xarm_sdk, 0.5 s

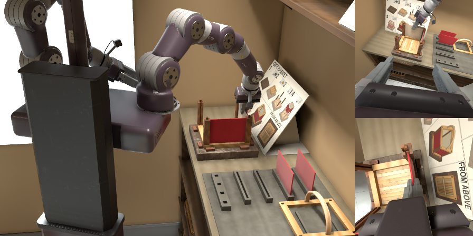R 545 -414 995, 39 14 -91, 34 -94 0, 4. L 336 -29 1169, 37 -75 -54, -90 -44 -1, 94. Base. Camera -1060 -523 1762, 87 21 -45, 24 -97 0
right.set_servo_cartesian([544.7, -413.5, 995.0, 179.9, -24.7, 19.8])
right.set_gripper_position(36)
left.set_servo_cartesian([335.8, -28.6, 1169.3, -179.0, -57.3, -64.9])
left.set_gripper_position(850)
base.move(0.0, 0.0, 0.0)

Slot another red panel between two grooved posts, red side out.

right.set_servo_cartesian([544.2, -414.4, 994.3, 179.9, -24.8, 19.8])
right.set_gripper_position(235)
left.set_servo_cartesian([335.6, -28.5, 1169.3, -178.9, -57.4, -65.0])
base.move(-0.1, -0.2, 0.0)
